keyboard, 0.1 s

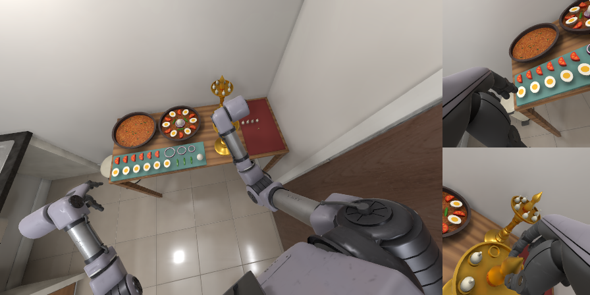R 29 602 446, -1 100 2, -8 -2 100, 10, tips 13 29 124, 22 64 125, 5 44 64, -12 42 56, -28 39 52. L -538 681 82, 6 100 -4, 47 -7 -88, 96, tips 15 12 123, 26 -105 124, 5 -106 125, -16 -106 122, -40 -102 103. Base. Camera 1744, 0 91 43, 100 0 0

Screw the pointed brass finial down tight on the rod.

R> s1 e8 x10
